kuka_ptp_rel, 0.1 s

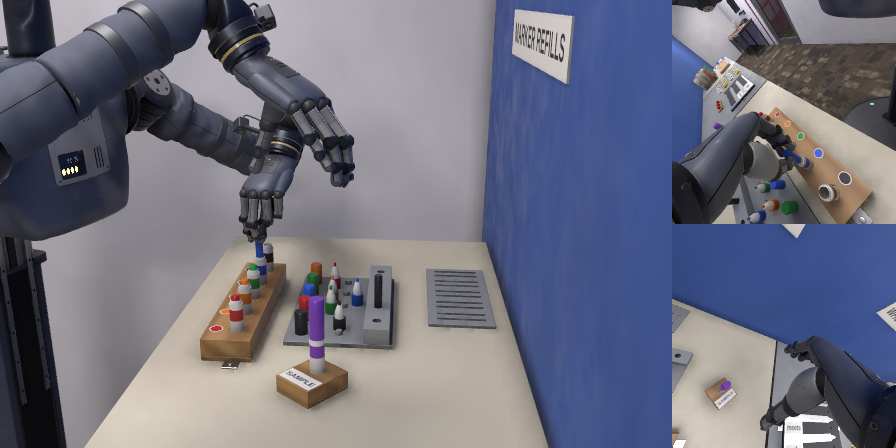R joints 97 34 -67 98 -114 98 -123, 580 -131 324, 0 0 -100, 100 0 0, 96, tips 15 -12 123, 21 106 124, 4 106 125, -13 107 122, -28 104 102. L joints 35 49 -28 129 93 -88 -29, 361 148 128, -2 -2 -100, 2 100 -2, 5, tips 15 -36 124, 24 -57 126, 6 -56 125, -10 -42 59, -22 -40 54. Torso joints 701. Base. Camera 945 -867 517, -38 87 -31, 92 39 -1

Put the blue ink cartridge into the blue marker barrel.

L: PTP_REL {A1 -2.07, A2 0.40, A3 0.21, A4 -0.53, A5 -0.30, A6 1.49, A7 -1.86}
L: GRIP(0.0)
L: SET_thumb({thumb_x 0.9, thumb_y 1.4, thumb_z 0.0})
